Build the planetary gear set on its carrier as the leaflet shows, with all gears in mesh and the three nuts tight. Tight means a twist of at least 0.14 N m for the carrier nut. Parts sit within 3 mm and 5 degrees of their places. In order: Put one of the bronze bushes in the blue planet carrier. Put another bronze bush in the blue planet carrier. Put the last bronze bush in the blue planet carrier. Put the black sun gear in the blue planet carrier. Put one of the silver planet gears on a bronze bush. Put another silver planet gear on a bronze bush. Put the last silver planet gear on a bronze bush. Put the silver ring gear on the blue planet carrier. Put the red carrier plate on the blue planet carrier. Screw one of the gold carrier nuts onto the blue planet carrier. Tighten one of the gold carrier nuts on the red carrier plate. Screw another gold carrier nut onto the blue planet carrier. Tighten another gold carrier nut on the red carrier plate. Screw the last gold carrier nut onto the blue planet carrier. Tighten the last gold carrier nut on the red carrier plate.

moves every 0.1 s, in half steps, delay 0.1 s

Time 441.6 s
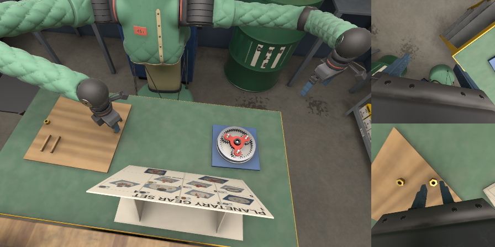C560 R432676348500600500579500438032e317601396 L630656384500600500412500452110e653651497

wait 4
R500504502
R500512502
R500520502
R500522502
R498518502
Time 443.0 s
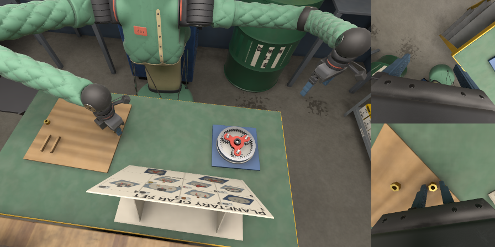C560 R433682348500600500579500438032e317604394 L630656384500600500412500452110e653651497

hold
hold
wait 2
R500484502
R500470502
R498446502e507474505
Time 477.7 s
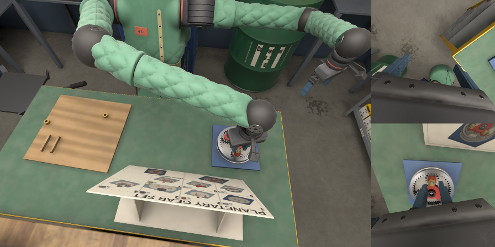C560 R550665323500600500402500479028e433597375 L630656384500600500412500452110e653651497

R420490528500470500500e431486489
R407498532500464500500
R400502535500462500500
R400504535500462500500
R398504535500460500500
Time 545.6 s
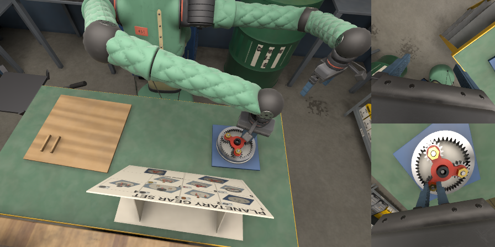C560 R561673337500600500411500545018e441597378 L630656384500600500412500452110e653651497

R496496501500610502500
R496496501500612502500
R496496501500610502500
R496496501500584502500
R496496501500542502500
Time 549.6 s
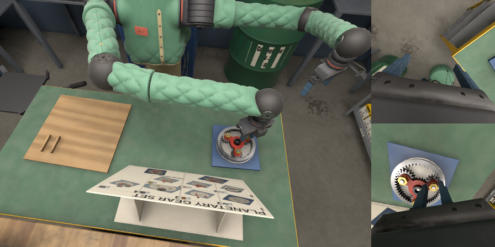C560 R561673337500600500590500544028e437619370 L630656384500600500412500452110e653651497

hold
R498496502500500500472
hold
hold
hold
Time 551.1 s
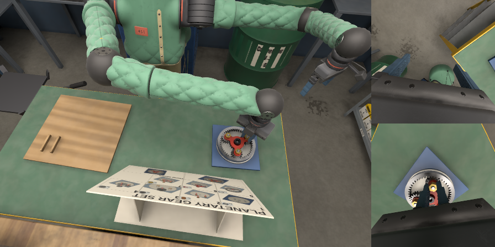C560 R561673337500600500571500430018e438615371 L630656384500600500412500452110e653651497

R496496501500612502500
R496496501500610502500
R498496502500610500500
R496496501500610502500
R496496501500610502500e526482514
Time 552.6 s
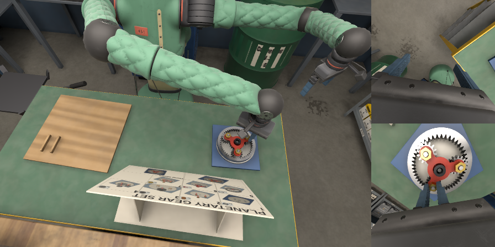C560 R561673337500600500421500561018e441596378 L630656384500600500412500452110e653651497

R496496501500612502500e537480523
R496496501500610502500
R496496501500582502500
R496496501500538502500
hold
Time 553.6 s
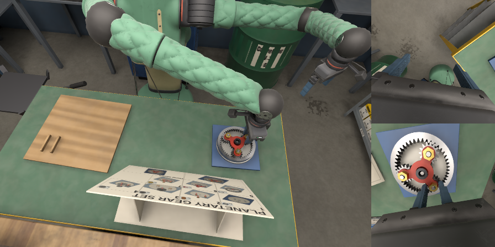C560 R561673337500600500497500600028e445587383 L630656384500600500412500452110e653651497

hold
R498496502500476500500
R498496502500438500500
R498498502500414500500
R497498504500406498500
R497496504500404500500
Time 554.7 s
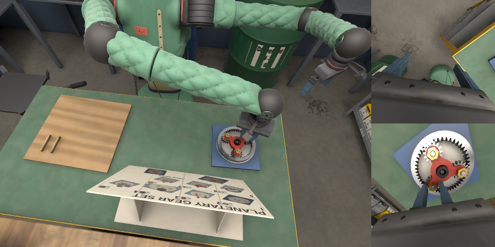C560 R561673337499600500404499528028e441598377 L630656384500600500412500452110e653651497

R498496502500406500500
R498496502500404500500
R498498502500430500500
R497496504500466498500
hold
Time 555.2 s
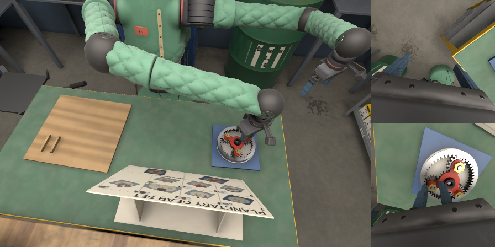C560 R561673337499600500413499450028e440604374 L630656384500600500412500452110e653651497

R498496502500500500472
hold
R498498502
hold
hold
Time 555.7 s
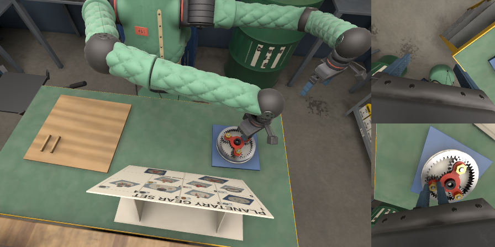C560 R561673337500600500415500447018e439605374 L630656384500600500412500452110e653651497

R496498501500522500500
R496498501500556500500e523494509
R496498501498580500500
R496498501498586500500
R496498501500590500500
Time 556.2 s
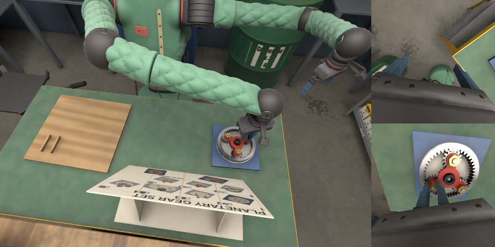C560 R561673337500600500401500486018e440601375 L630656384500600500412500452110e653651497

R496498501500586502500
R496498501500578502500
R496498501500564502500
R496498501500550500500
R496498501500538500500
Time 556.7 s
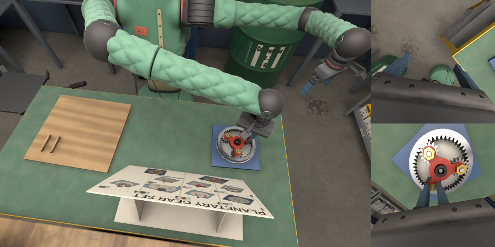C560 R561673337500600500413500550018e441596378 L630656384500600500412500452110e653651497

R496498501500526500500
hold
hold
R496498501500504502510
hold
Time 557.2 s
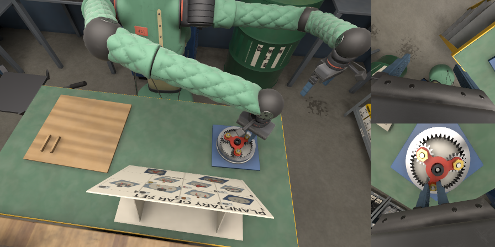C560 R561673337500600501421500561018e442595378 L630656384500600500412500452110e653651497

hold
R498496502500502500500
hold
R498490502
R497480504
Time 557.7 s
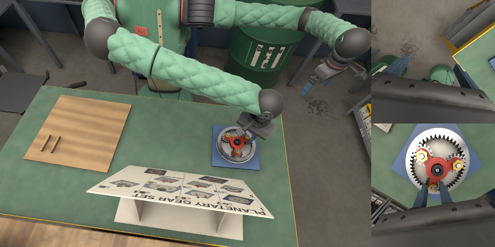C560 R561673337500600501421499562028e442595379 L630656384500600500412500452110e653651497

R497460504
R499440506
R498420512
R501406522
R502404531
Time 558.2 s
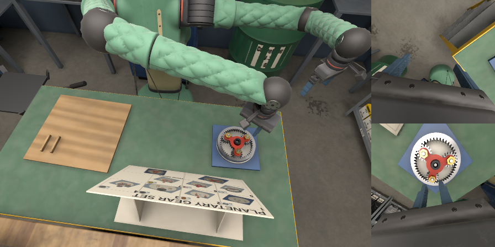C560 R561659339500600500421499562028e441590381 L630656384500600500412500452110e653651497

R503410535
R504422533
R503442525
R500462516
R499476510
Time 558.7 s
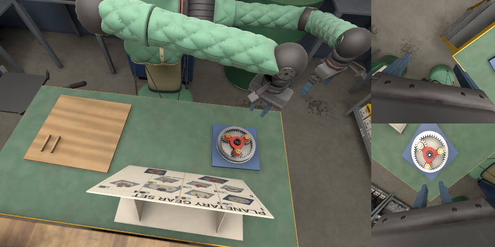C560 R562640346500600500421500562028e441579386 L630656384500600500412500452110e653651497

R497486506
hold
hold
hold
hold
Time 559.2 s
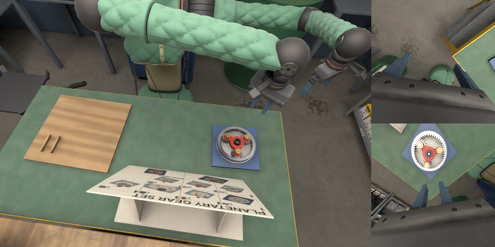C560 R562638347500600501421499562028e441578387 L630656384500600500412500452110e653651497

hold
hold
hold
hold
hold
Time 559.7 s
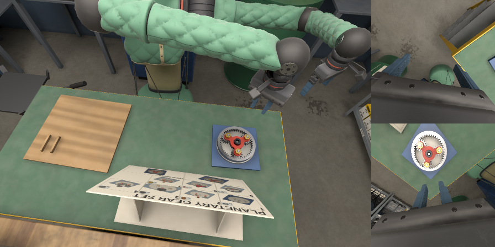C560 R562638347500600501421499562028e441578387 L630656384500600500412500452110e653651497

done
